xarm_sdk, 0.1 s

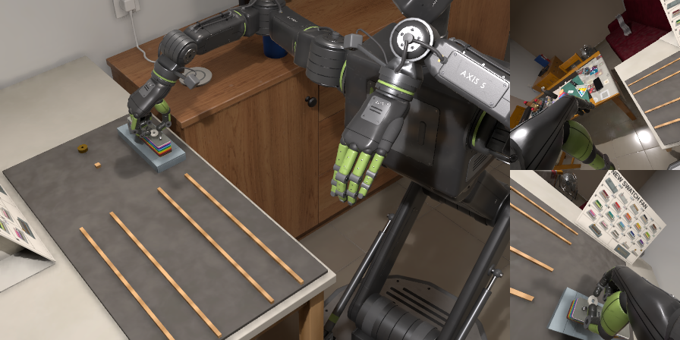R 313 -541 929, -1 -2 -100, 95 -31 0, 8, tips 18 27 107, 18 56 109, 7 44 68, -10 41 60, -21 41 54. L 364 91 1190, 0 0 -100, -100 0 0, 96, tips 15 12 123, 21 -106 124, 4 -106 125, -13 -107 122, -28 -104 102. Base. Camera 1082 577 1945, -53 -54 -65, -67 74 -6
right.set_servo_cartesian([313.4, -540.5, 928.6, -179.8, 1.1, 71.7])
right.set_gripper_position(68)
right.move_thumb(17.6, 27.3, 107.3)
right.move_index(18.4, 56.4, 108.7)
right.move_middle(6.6, 43.7, 67.9)
right.move_ring(-9.7, 41.1, 59.8)
right.move_little(-21.4, 40.8, 54.4)
left.set_servo_cartesian([364.5, 91.3, 1190.3, 179.9, 0.1, -89.9])
left.set_gripper_position(850)
left.move_thumb(15.0, 12.0, 123.1)
left.move_index(21.1, -105.7, 124.2)
left.move_middle(4.0, -106.2, 125.3)
left.move_ring(-12.5, -106.9, 121.5)
left.move_little(-28.1, -104.4, 102.2)
base.move(0.0, 0.0, 0.0)

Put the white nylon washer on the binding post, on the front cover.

right.set_servo_cartesian([302.1, -531.4, 928.6, -179.5, 0.7, 77.7])
right.set_gripper_position(33)
right.move_thumb(17.5, 28.7, 105.8)
right.move_index(19.7, 52.7, 107.1)
right.move_middle(6.5, 43.7, 68.4)
right.move_ring(-9.8, 41.2, 59.5)
right.move_little(-21.0, 40.8, 54.5)
base.move(0.1, 0.0, 0.0)
